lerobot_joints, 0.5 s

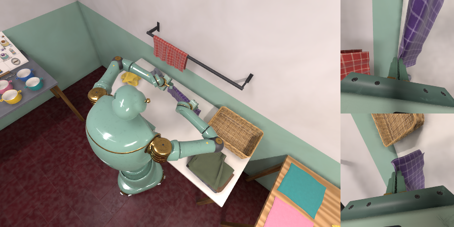R joints 82 44 -85 128 70 -117 40, 507 -184 281, 73 -14 -67, -66 13 -74, 2. L joints 94 34 -97 113 64 -84 14, 558 89 278, 71 -13 -69, -68 13 -73, 2. Torso joints 368. Base. Camera -155 -414 1288, 43 29 -86, 64 -77 6
{"right_j1.pos": 81.6, "right_j2.pos": 43.9, "right_j3.pos": -84.6, "right_j4.pos": 128.0, "right_j5.pos": 70.4, "right_j6.pos": -116.6, "right_j7.pos": 40.0, "right_grip.pos": 2, "left_j1.pos": 93.9, "left_j2.pos": 33.9, "left_j3.pos": -96.8, "left_j4.pos": 113.3, "left_j5.pos": 63.7, "left_j6.pos": -83.8, "left_j7.pos": 14.3, "left_grip.pos": 2, "t1.pos": 368.3, "forward.pos": 0.0, "left.pos": 0.0, "turn_left.pos": 0.0}

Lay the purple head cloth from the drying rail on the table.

{"right_j1.pos": 75.4, "right_j2.pos": 41.9, "right_j3.pos": -87.2, "right_j4.pos": 119.8, "right_j5.pos": 64.4, "right_j6.pos": -115.4, "right_j7.pos": 45.3, "right_grip.pos": 0, "left_j1.pos": 87.6, "left_j2.pos": 27.9, "left_j3.pos": -98.3, "left_j4.pos": 94.4, "left_j5.pos": 57.1, "left_j6.pos": -62.1, "left_j7.pos": -7.2, "left_grip.pos": 0, "t1.pos": 368.6, "forward.pos": 0.0, "left.pos": 0.2, "turn_left.pos": 0.0}
